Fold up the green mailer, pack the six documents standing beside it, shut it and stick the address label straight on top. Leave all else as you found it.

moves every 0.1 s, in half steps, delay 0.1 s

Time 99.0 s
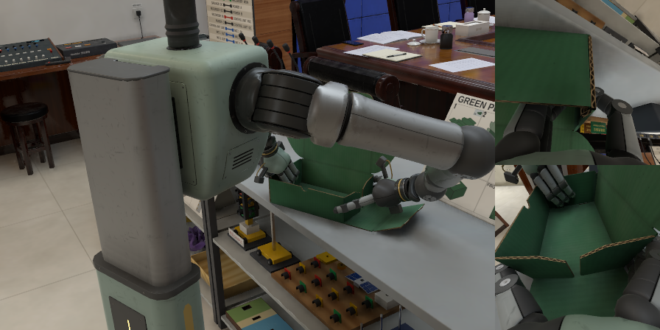C522 R563674603430539560566504575126t500400627i523598632m500589637r477586639e596600494 L515675634528589535422500562003t500515643i523494645m500494645r477495644e446575652

hold
hold
Ri500496502m500497501
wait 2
Rt500501501i500500501m500499501r500499500
Rt500501500i500502499m500500501r500499500
R496498500t500499500i500501500m500501500r500501500 Lt500475487m500512495r500516492
Rt500499499r500501500
Rt500498498m500500499r500501499
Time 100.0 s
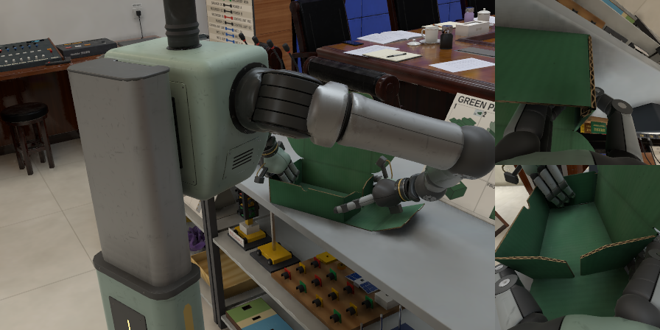C522 R563674603430539560566504575126t500399626i523600631m500590636r477587639e596600494 L516675633529589535422501563003t500515643i523494645m500494645r477495644e447575652

Rt500499499m500501499r500501499
Rt500499499m500505497r500504497
Ri500497502m500505497
Rm500503498
hold
Ri500497503
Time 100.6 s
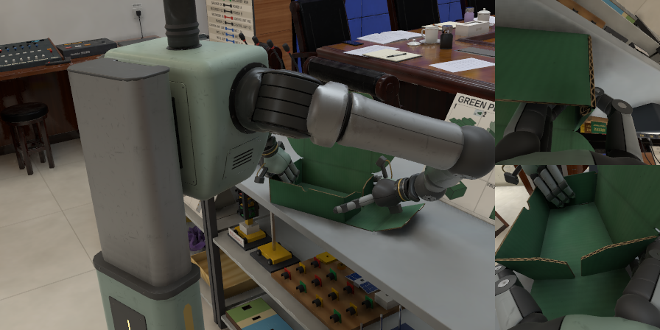C522 R563674603430539560566504575126t500398625i523599632m500595633r477591636e596600494 L516675633529589535422501563003t500515643i523494645m500494645r477495644e447575652

Ri500497503
Ri500496503
Lr500516491
Ri500495503
Ri500496503
Ri500496503
hold
hold
hold
Li500508496r500517490
hold
hold
hold
Ri500496503
Ri500496504
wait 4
Ri500495504
hold
Ri500494504
hold
hold
hold
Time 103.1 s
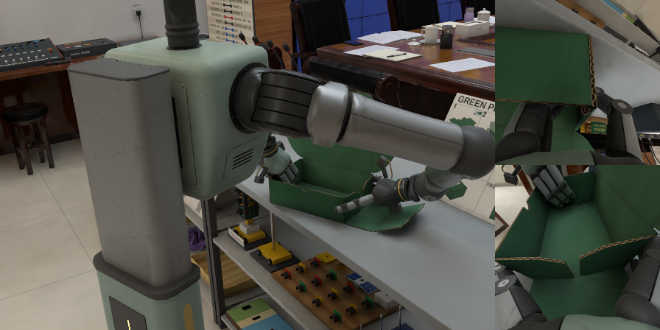C522 R563674603430539560566504575126t500398625i523597633m500595633r477591636e596600494 L516675633529589535422500563003t500515643i523494645m500495645r477495644e447575652

hold
hold
Ri500497502
Li500508497r500518489
hold
hold
Ri500498502
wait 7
Ri500496503
hold
R508498489501498498500
R526496469505496496500
R532490449505490496500 Lt500476488m500512494
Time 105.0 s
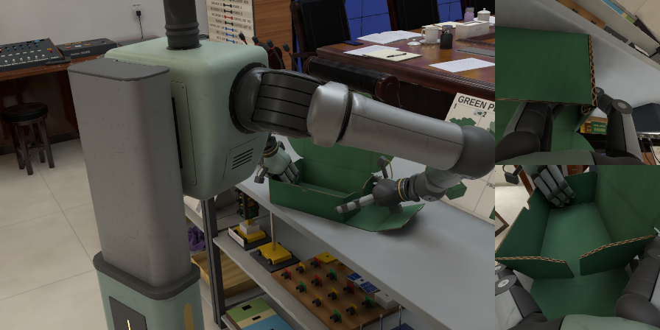C522 R564674601430539560566503575126t500398625i523597633m500595633r477591636e596599492 L516675633529589535422501563003t500515643i523494645m500495645r477495644e447575652

R519480435504482497500i500501500
R502472433504476493500i500503497m500502499r500503498
R488466437504472488500i500505496m500506496r500507496
R486462449508472477500i500505496m500507496r500511494e514442491
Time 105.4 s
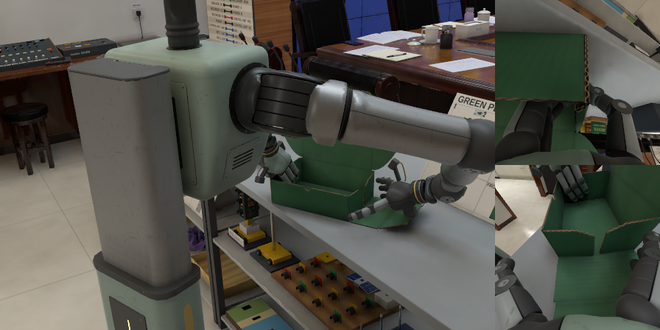C522 R568670587424540551555498584126t500398625i523597633m500596633r477592635e599591487 L516675633529589535422501562003t500515643i523493646m500494645r477496643e447575652

R487460468514476465500i500504497r500508495e510436485
R491458484519480456500t500499500i500502498r500504497
R491458491520484450500
R493458492521484448500
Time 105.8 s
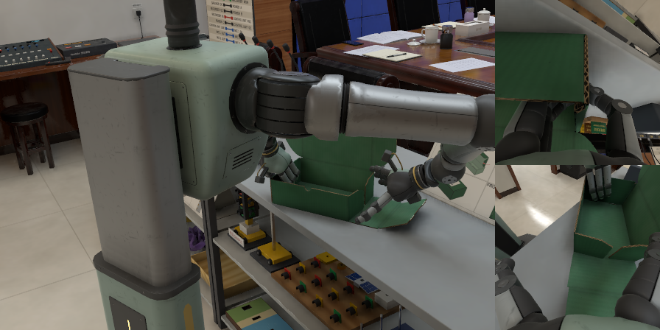C522 R566662581429555544537475590126t500397625i523602629m500602629r477602629e600579481 L516675633528589535422501562003t500515643i523493646m500494645r477496643e447575652

R493458492523484449500
R494460494523484449500
R491462500522482451500
R485462508520478454500e499470497
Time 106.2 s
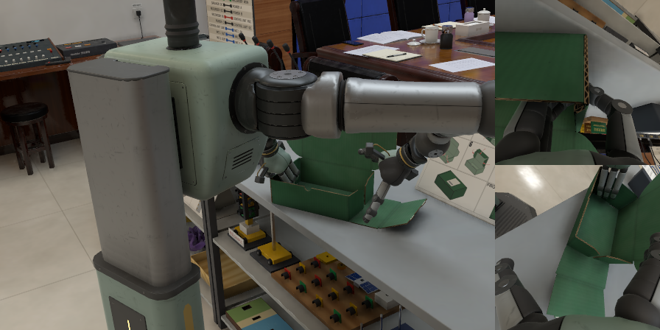C522 R565654580449571548511450586126t500397625i523602629m500602629r477602629e599572473 L516675633528589535422501562003t500515643i523493646m500494645r477496643e447575652

R477466522516472458500
R468468538514462462500
R462470550509454466500
R461472556507454470500
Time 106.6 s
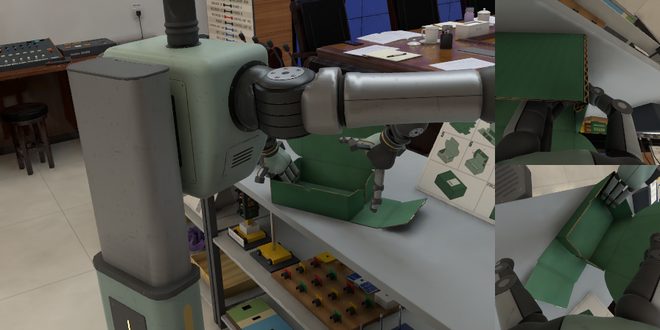C522 R561647585460579547474441577126t500397625i523602629m500602629r477602629e601566483 L516675633528589535422501562003t500515643i523493646m500494645r477496643e447575652

R458472561507452470500e498458606 Li500510496
R466478546505462478500
R481486522501480489500
hold
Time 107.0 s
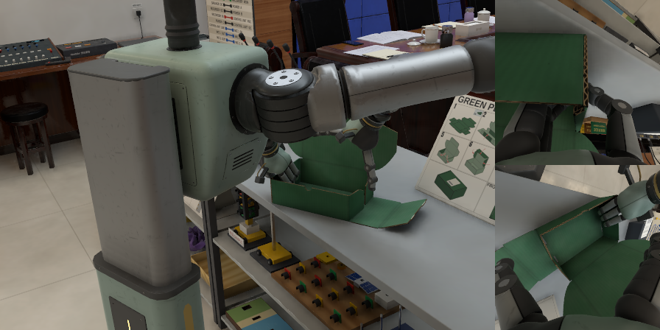C522 R553642596462584538442446561126t500397625i523602629m500602629r477602629e600559499 L516675634528589535422501562003t500515643i523493646m500494645r477496643e447576652

hold
hold
hold
hold
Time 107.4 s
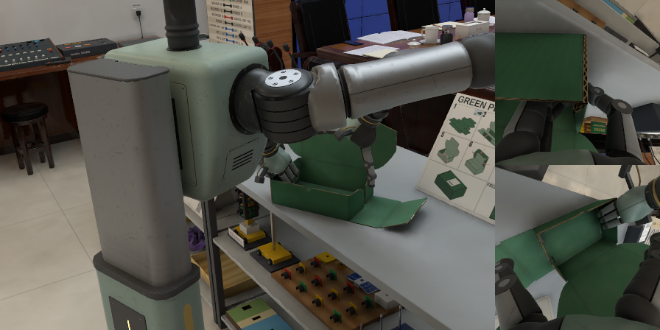C522 R553642596462585537442447561126t500397625i523602629m500602629r477602629e600559499 L516675633528589535422501562003t500515643i523493646m500494645r477496643e447576652

Rt500504503i500496503m500496503r500496503
Rt500512510i500488509m500487509r500487509 Lt500476489i500511495m500513494
Rt500521516i500478514m500478514r500478514
Rt500523517i500477514m500477514r500477514
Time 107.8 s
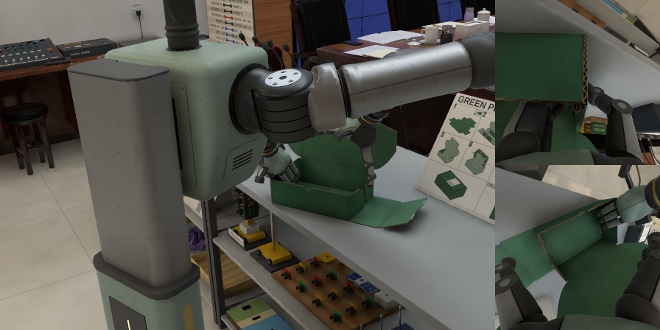C522 R553642596462585537442447561126t500403630i523595634m500594635r477594635e600559499 L516675633528589535422501562003t500515643i523493646m500494645r477496643e447576652

Rt500518512i500483509r500483509
Ri500491505m500491505r500491505
hold
hold
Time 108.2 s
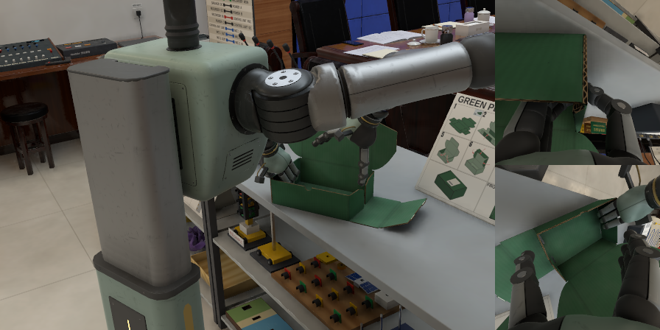C522 R553642596462585537442447561126t500422644i523575646m500575646r477575646e600559499 L516675633528589535422501562003t500515643i523493646m500494645r477496643e447576652

R493500512504496500500t500503500i500497500m500497500r500497500
R491502525509492500500t500506500i500494500m500494500r500494500
R490504531512490499500t500509500i500492500m500492500r500491500
R488502530513490500500t500510500i500491500m500491500r500490500
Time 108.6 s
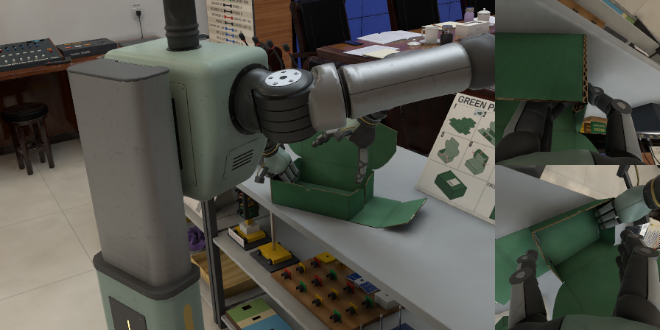C522 R552642600460583539440444557124t500428645i523570647m500569647r477569647e600560502 L516675633528589535422501562003t500515643i523493646m500494645r477496643e447576652

R489502528511490501500t500510500i500490500m500490500r500490500
R489502528511490501500t500508500i500490500m500490500r500490500
R488502530511490501500t500507500i500489500m500490500r500490500
R488502530511490501500t500506500i500489500m500489500r500489500
